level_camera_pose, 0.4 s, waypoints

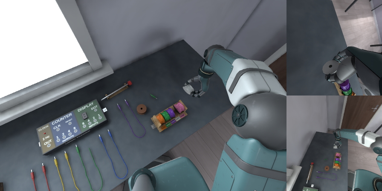R 254 625 360, -53 83 17, 63 51 -58, 42, tips 15 18 124, 21 74 125, 4 75 125. Base. Head 72 63. Camera 735, 0 89 45, 100 0 0
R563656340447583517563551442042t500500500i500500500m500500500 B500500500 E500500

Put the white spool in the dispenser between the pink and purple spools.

R554653328451586485552515416028t500511498i500493499m500496499
